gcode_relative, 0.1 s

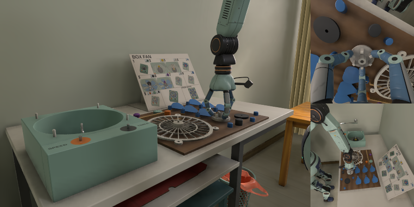R 401 -110 38, -1 0 -100, 12 99 0, 50, tips 0 -33 146, 28 16 147, -29 17 146. Base. Camera -43 586 255, 75 -62 -22, -64 -77 -2

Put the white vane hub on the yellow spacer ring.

G91 G1 X0.0 Y0.0 Z5.9 A0.0 B0.0 C0.0 S35.8
